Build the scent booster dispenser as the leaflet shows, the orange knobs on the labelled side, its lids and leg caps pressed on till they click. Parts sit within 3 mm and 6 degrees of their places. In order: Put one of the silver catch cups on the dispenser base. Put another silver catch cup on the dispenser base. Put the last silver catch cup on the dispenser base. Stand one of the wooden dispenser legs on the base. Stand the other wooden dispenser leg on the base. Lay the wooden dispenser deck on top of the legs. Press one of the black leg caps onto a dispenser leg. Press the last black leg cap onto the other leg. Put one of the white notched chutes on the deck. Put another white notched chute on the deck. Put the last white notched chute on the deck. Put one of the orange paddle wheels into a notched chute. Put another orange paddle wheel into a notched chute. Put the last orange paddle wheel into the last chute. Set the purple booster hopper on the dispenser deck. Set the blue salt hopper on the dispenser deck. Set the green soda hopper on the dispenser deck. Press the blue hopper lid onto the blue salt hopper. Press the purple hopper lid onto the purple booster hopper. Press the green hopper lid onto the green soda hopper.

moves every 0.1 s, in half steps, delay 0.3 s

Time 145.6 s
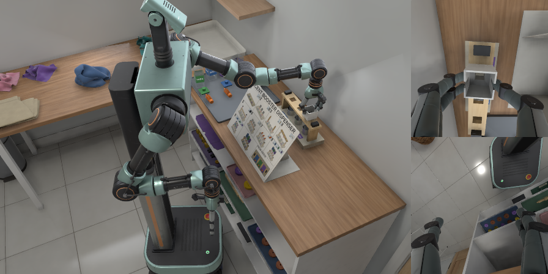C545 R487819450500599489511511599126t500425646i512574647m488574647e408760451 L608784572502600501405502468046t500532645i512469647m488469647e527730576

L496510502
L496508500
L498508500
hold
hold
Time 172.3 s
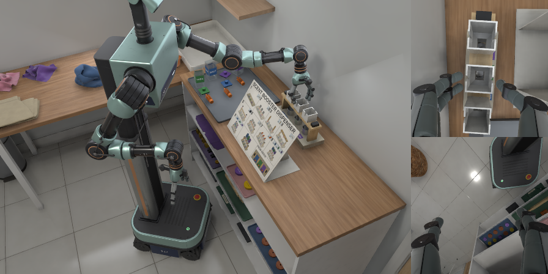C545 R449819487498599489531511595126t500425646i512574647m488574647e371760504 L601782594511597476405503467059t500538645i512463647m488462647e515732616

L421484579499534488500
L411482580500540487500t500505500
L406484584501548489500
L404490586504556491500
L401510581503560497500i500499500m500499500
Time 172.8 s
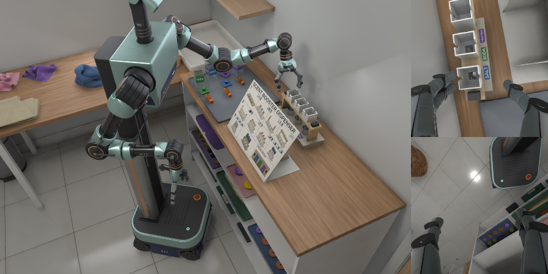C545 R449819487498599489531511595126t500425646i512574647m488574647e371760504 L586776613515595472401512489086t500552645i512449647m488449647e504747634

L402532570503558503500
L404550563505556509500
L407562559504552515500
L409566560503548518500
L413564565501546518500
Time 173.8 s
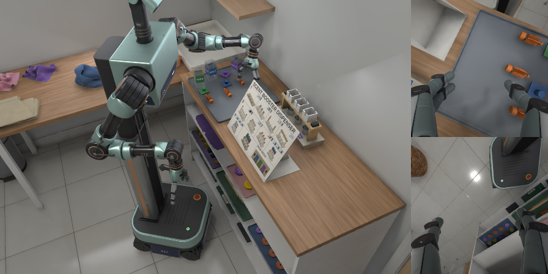C545 R449819487498599489531511595126t500425646i512574647m488574647e371760504 L536797651477594475433503574089t500554645i512448647m488448647e472746676

L447534553495526510500
L462528526495514506500
L478522504499506502500
L491512496
L499504496502500499500
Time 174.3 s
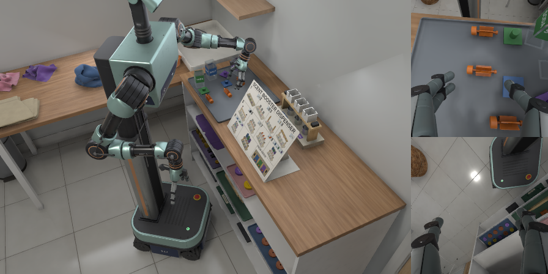C545 R449819487498599489531511595126t500425646i512574647m488574647e371760504 L518809669458588479459502591089t500554645i512448647m488448647e465743681

hold
hold
L498496499
hold
L494506495
L490518493
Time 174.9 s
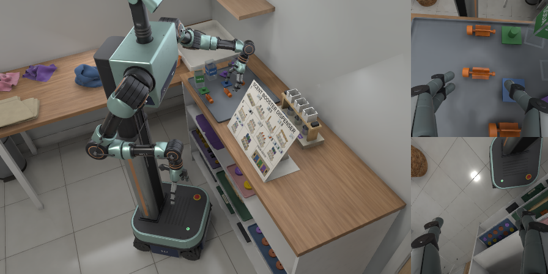C545 R449819487498599489531511595126t500425646i512574647m488574647e371760504 L518811669458588480459501591089t500554645i512448647m488448647e464744681

L483528490
L481534491
L481532491
L483526492t500498500
L488518495t500490500i500508500m500509500
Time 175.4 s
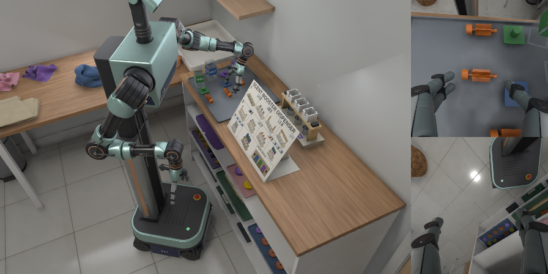C545 R449819487498599489531511595126t500425646i512574647m488574647e371760504 L516815668458588480459501591089t500554645i512448647m488448647e463745680

L493512496t500488500i500511500m500512500
L495506497t500490500i500511500
Lt500505500i500499500m500500499
Lt500501500i500500499m500502500
Lt500496500i500502500m500504500
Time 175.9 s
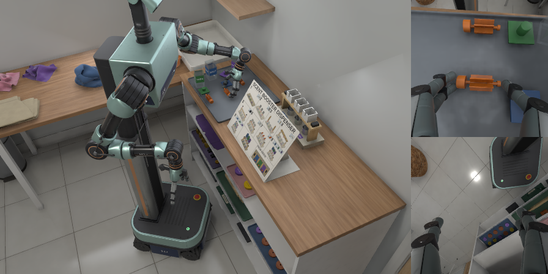C545 R449819487498599489531511595126t500425646i512574647m488574647e371760504 L512822667458588480459501591076t500547645i512453647m488453647e461748678

Lt500490500i500508500m500508500
Lm500508500
Lt500491500i500508500m500509500
Lm500509500
hold
L499500498
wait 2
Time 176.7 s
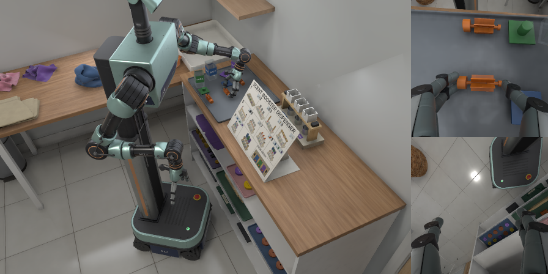C545 R449819487498599489531511595126t500425646i512574647m488574647e371760504 L512822667458588480459501591074t500547646i512456647m488456647e461748678

L499496498
L501478496
L504458493499504496500
L523458472494518485500
L546468451489532476500
L569460438487540468500
L583442434486542465500
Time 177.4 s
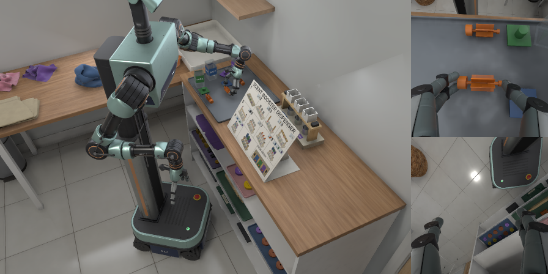C545 R449819487498599489531511595126t500425646i512574647m488574647e371760504 L513817665459589480462503592074t500547646i512456647m488456647e460746680

L588428437487540464500
L583422440490538465500
L581416443494538464500
L578416446496538464500
L581420449498540463500
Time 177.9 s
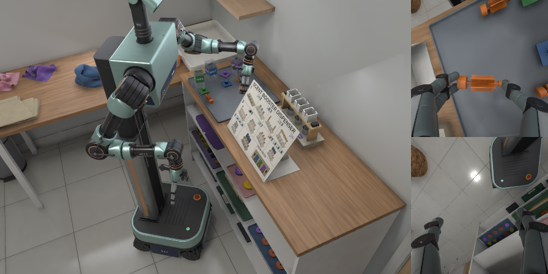C545 R449819487498599489531511595126t500425646i512574647m488574647e371760504 L534803650480596481500519598074t500547646i512456647m488456647e466748676

L588428451500542463500
L596442451503546462500
L600460450511548466500
L597480447517552472500
L597494438519556480500
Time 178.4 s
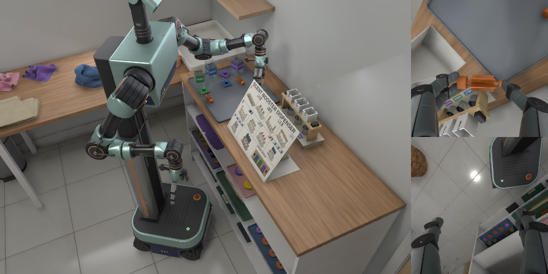C545 R449819487498599489531511595126t500425646i512574647m488574647e371760504 L558783636506598481543514589074t500547646i512456647m488456647e479750667

L586498431522556491500
L577492429525554499500
L563484438521546506500
L548480451517536514500
L531480464513528517500
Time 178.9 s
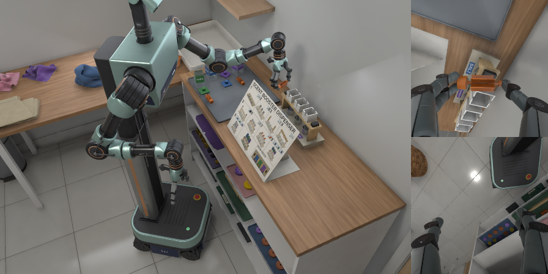C545 R449819487498599489531511595126t500425646i512574647m488574647e371760504 L584779621515598490581493558074t500547646i512456647m488456647e499751639

L519482472511524516500
L508498483505514509500
L500514494503506503500
L496516501
hold
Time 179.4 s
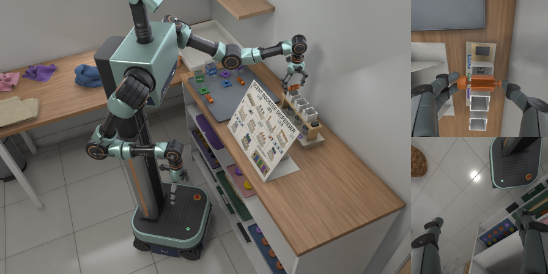C545 R449819487498599489531511595126t500425646i512574647m488574647e371760504 L594775610501600500595500531074t500547646i512456647m488456647e515733619

hold
hold
L496500501
L496504501
L496508501
L496510501
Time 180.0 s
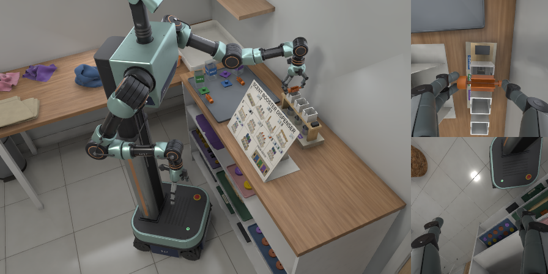C545 R449819487498599489531511595126t500425646i512574647m488574647e371760504 L594778610500600500595500530074t500547646i512456647m488456647e516732618

L498510501
L498510501
L498508501
L498508501
L498508501
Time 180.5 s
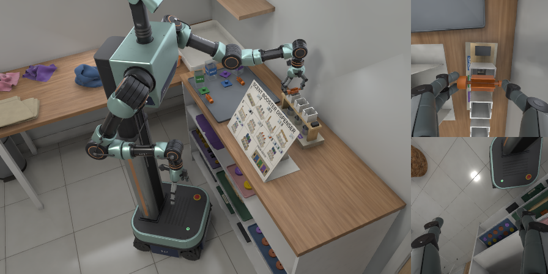C545 R449819487498599489531511595126t500425646i512574647m488574647e371760504 L594781610500600500595500530074t500547646i512456647m488456647e515733618

L496508499
L496510499
L498510501
L498510501
L498508501
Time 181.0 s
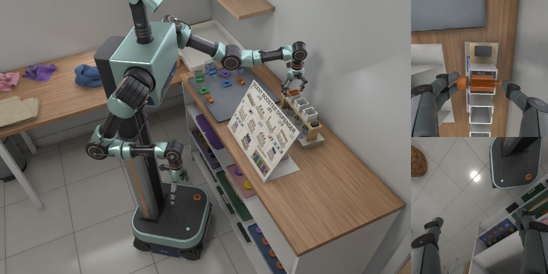C545 R449819487498599489531511595126t500425646i512574647m488574647e371760504 L594784610500600500595500530074t500547646i512456647m488456647e515733618

L498508501
L496510501
L496508499
L498510499
L498510501
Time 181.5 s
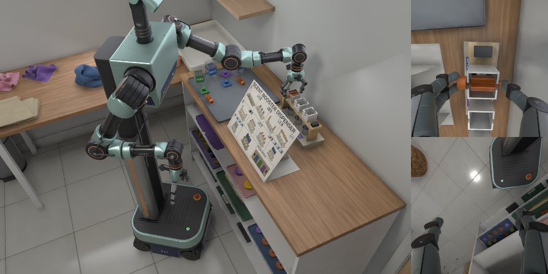C545 R449819487498599489531511595126t500425646i512574647m488574647e371760504 L594787610500600500595500530074t500547646i512456647m488456647e515734618

L498508501
L498506501
hold
hold
hold
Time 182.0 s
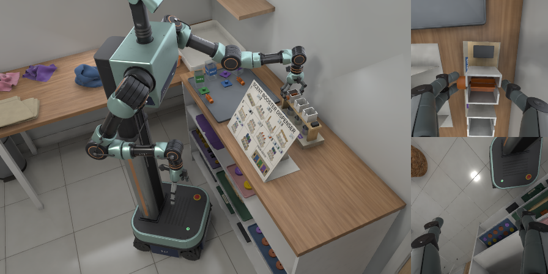C545 R449819487498599489531511595126t500425646i512574647m488574647e371760504 L594790610500600500595500530074t500547646i512456647m488456647e514734618

L498500501t500493500i500505500m500506500
L496498501t500498500i500502500m500502500
Lt500501500i500499500m500499500
Lt500502500i500498500m500498500
L498498501t500503500i500496500m500496500
Lt500504500i500495500m500495500
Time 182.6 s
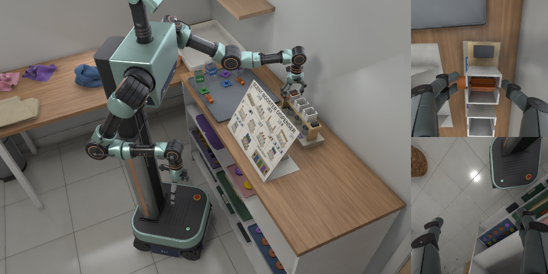C545 R449819487498599489531511595126t500425646i512574647m488574647e371760504 L594790610500600500595500530075t500548646i512456647m488456647e515734618

Lt500504500i500494500m500495500
Lt500502500m500496500
hold
L498494499
L498476499
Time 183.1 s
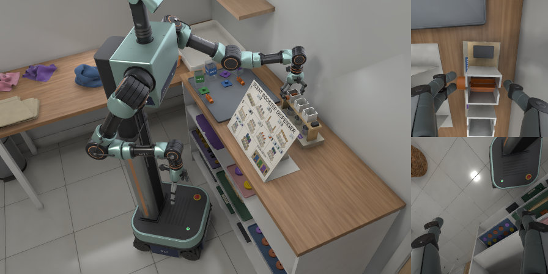C545 R449819487498599489531511595126t500425646i512574647m488574647e371760504 L594790610500600500595500530085t500553646i512450647m488450647e515734618

L495460506498496501500
L482478537495480504500
L466508570490462507500t500501500i500499500m500499500
L451532596486450508500
L444540600486446510500
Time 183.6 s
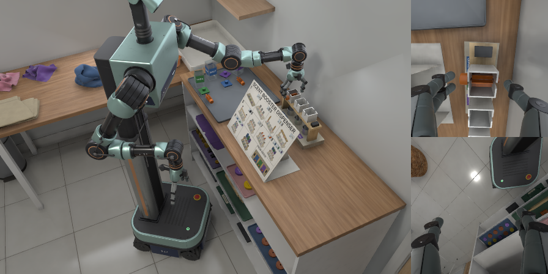C545 R449819487498599489531511595126t500425646i512574647m488574647e371760504 L593785612499600499593501536087t500553646i512449647m488449647e514735620

L432544597489442514500m500499500
L425540585489440514500
L419536572490442515500
L411534566493442519500
L404528555494442523500
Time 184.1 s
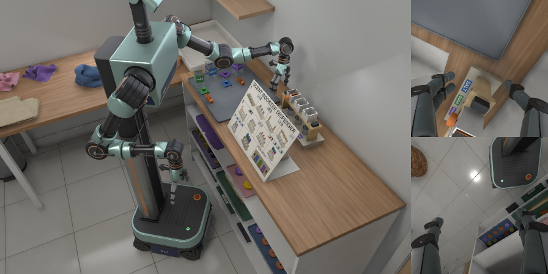C545 R449819487498599489531511595126t500425646i512574647m488574647e371760504 L579794635494599487568513572088t500554646i512448647m488448647e505744638

L399524546495444526500
L392520538498448530500
L384518532501450533500
L378516525504456536500
L376514519505462538500
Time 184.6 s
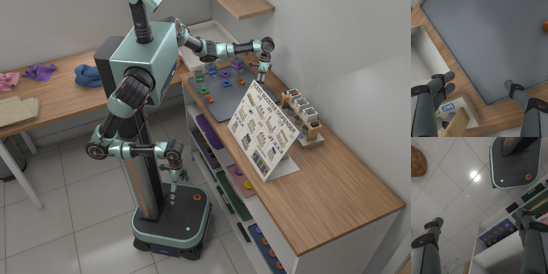C545 R449819487498599489531511595126t500425646i512574647m488574647e371760504 L554802650485596476519526595088t500554646i512448647m488448647e486750661

L376514517507468540500
L378516517510472541500
L377514515510476541500
L381512514509480539500
L395510512510486533500
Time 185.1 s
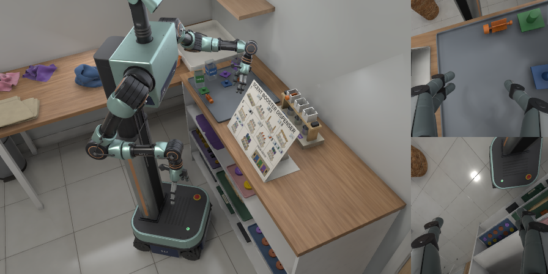C545 R449819487498599489531511595126t500425646i512574647m488574647e371760504 L521807656463589472476519595088t500554646i512448647m488448647e466746678

L418510505507490525500
L448514499504494515500
L473516493
L488510493
L495504497
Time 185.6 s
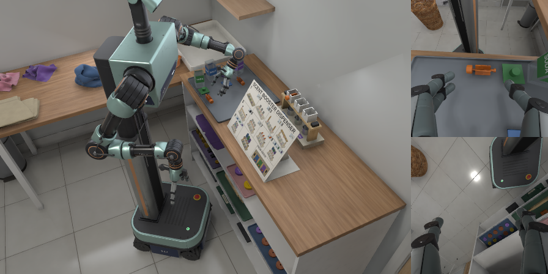C545 R449819487498599489531511595126t500425646i512574647m488574647e371760504 L494810658443577472458502591088t500554646i512448647m488448647e454739686

hold
hold
L490510495
L483522490500502500500
L478528490
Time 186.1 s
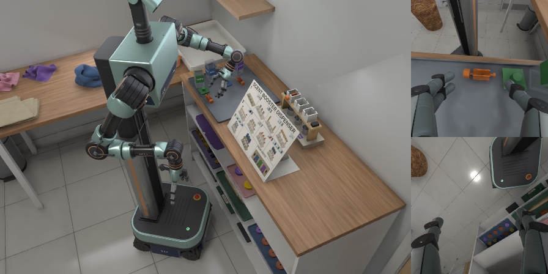C545 R449819487498599489531511595126t500425646i512574647m488574647e371760504 L492812658442577472458501591088t500554646i512448647m488448647e452741686

L476528488
L478524490502500499500
L481520493t500495500i500504500m500504500
L486514494t500487500i500511500m500511500
L492508494t500488500i500511500m500512500
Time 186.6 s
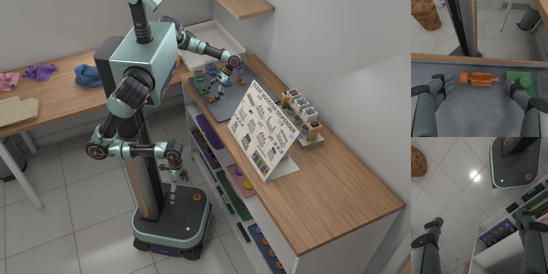C545 R449819487498599489531511595126t500425646i512574647m488574647e371760504 L488819655442576473459501591088t500554646i512448647m488448647e449744684

L497504497i500511500m500511500
Lt500503500i500499500m500501500
Lt500499500i500501500m500503500
Lt500494500i500503500m500505500
hold
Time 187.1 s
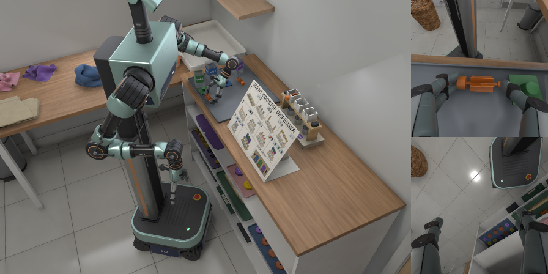C545 R449819487498599489531511595126t500425646i512574647m488574647e371760504 L485822654442577473459501591074t500547646i512456647m488454647e447746682

Lt500490499i500507499m500508499
L499496498
L501476498i500508499
L511454495499502496500i500506500m500509500
L541442484494508485500
L575438470487514477500
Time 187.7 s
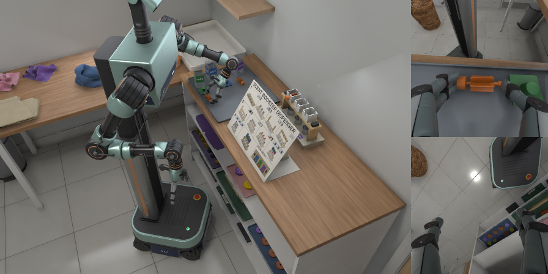C545 R449819487498599489531511595126t500425646i512574647m488574647e371760504 L485822654442577473459501591073t500546646i512457646m488455646e447746682

L601440462482520468500
L616444462482526461500
L619452465484530459500
L622454467483532457500
L618454470485532456500
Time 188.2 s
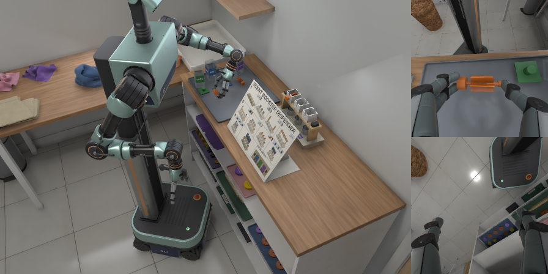C545 R449819487498599489531511595126t500425646i512574647m488574647e371760504 L500808649452583472469514594073t500546645i512457647m488455647e454740686

L616452470487532456500
L613450467490534457500
L614448463492534459500
L615444458494536458500
L612442455496538457500
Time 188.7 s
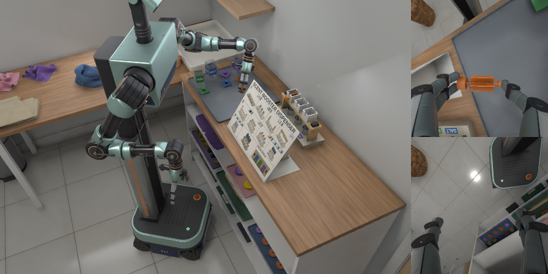C545 R449819487498599489531511595126t500425646i512574647m488574647e371760504 L533796641478593470507533594073t500546645i512457647m488455647e468747677

L607444452499540461500
L607444444501542460500
L604442436503546462500
L600444429506546465500
L598454421508546471500
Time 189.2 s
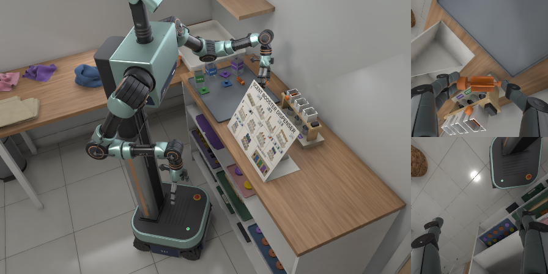C545 R449819487498599489531511595126t500425646i512574647m488574647e371760504 L564782630502595468549527583073t500546645i512457647m488455647e487750660

L590466415510544476500
L576488411513542486500
L554510413513536496500
L530524418513532500500
L515528429511528503500
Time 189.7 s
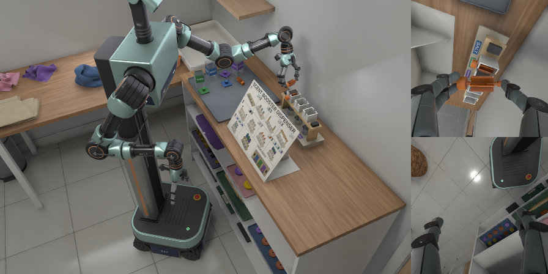C545 R449819487498599489531511595126t500425646i512574647m488574647e371760504 L591769611515594468584505554073t500546645i512457647m488455647e508742634

L504530457507518502500
L497526484504508499500
L496518501
hold
hold
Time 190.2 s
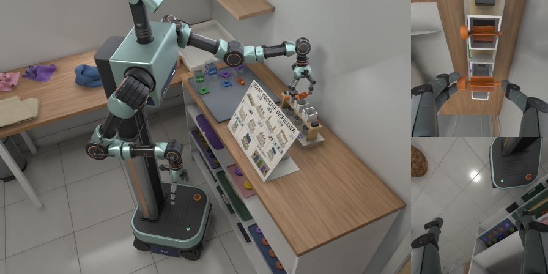C545 R449819487498599489531511595126t500425646i512574647m488574647e371760504 L600775592506596474596502529073t500546645i512457647m488455647e518727616

hold
hold
L498502501499502502500
L498506501499504502500
L498508501499504502500
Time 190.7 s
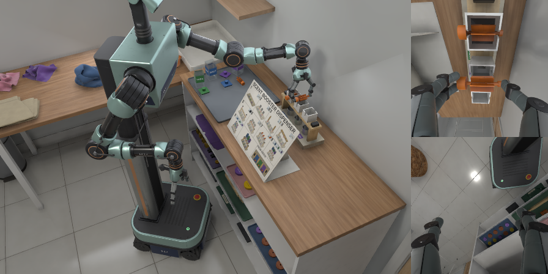C545 R449819487498599489531511595126t500425646i512574647m488574647e371760504 L600778592507597475596501528073t500546645i512457647m488455647e517728615

L498508501
L498508501
L496508501
L496508501
L496508501
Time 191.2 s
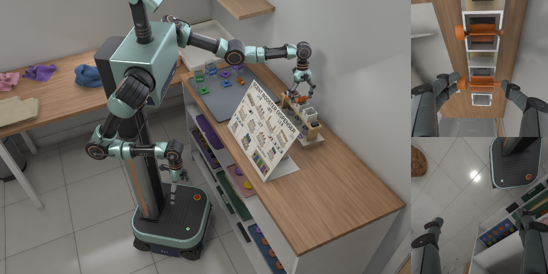C545 R449819487498599489531511595126t500425646i512574647m488574647e371760504 L600780592504596474597503526073t500546645i512457647m488455647e519725615

L498510501
L498510499
L498508499
L496508501
L496506501
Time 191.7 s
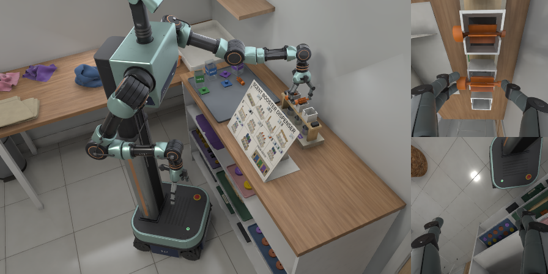C545 R449819487498599489531511595126t500425646i512574647m488574647e371760504 L600783592504596474596503526073t500546645i512457647m488455647e519725615

L496508501
L496508501
L498508499
L498508499
L496508499
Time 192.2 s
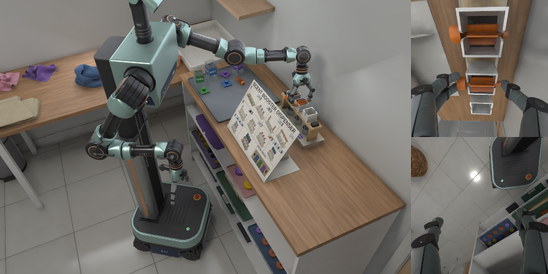C545 R449819487498599489531511595126t500425646i512574647m488574647e371760504 L600785592504596474596503526073t500546645i512457647m488455647e519725615

L496508501
L496508501
L498506501
L496508501
hold
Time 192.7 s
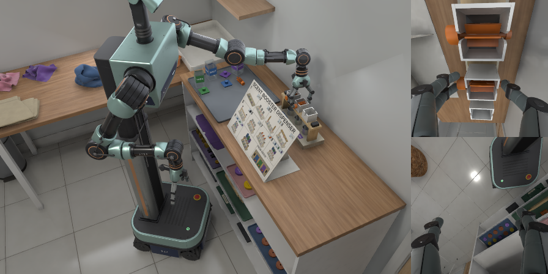C545 R449819487498599489531511595126t500425646i512574647m488574647e371760504 L600788592504596474596503526073t500546645i512457647m488455647e519725615

L496502499
hold
hold
L496500501t500493500i500504500m500506500
L496498501t500498500i500501500m500502500
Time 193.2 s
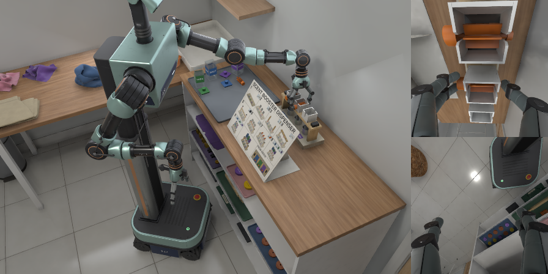C545 R449819487498599489531511595126t500425646i512574647m488574647e371760504 L600790592504596474596503526073t500546645i512457647m488455647e519724615

Lt500501500i500499500m500499500
Lt500502500i500498500m500498500
Lt500503500i500496500m500497500
Lt500504500i500495500m500496500
Lt500505500i500493500m500495500
Lt500503500
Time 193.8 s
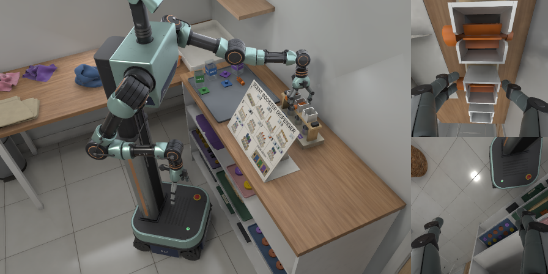C545 R449819487498599489531511595126t500425646i512574647m488574647e371760504 L600790592504596474596503526076t500548645i512456647m488454647e519724615

hold
L494496502
hold
hold
hold
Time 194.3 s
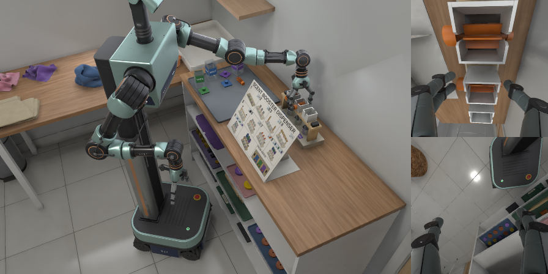C545 R449819487498599489531511595126t500425646i512574647m488574647e371760504 L600790592504596474596503526086t500553645i512449647m488449647e519725615

L497488503
L497474505
L495462510
L493452512t500501500i500499500m500499500
L495454510
